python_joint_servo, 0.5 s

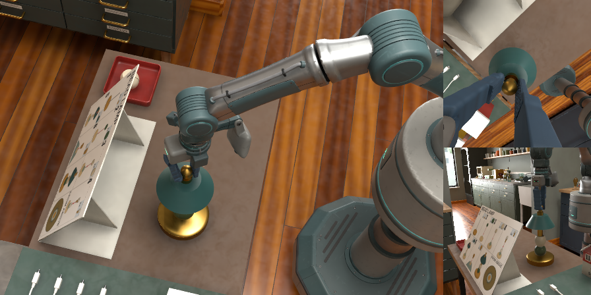R joints -44 47 74 0 60 -102, 508 468 1030, 0 0 -100, -55 -84 0, 26. Torso joints 260. Base. Camera 187 976 2241, 22 -43 -88, -81 -58 8
arm.servo_j([-0.775, 0.816, 1.283, 0.000, 1.043, -1.786])
arm.gripper.move(0.026)
torso.move(0.260)
base.move(0.000, 0.000, 0.000)

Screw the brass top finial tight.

arm.servo_j([-0.793, 0.831, 1.257, 0.002, 1.057, -0.649])
arm.gripper.move(0.021)
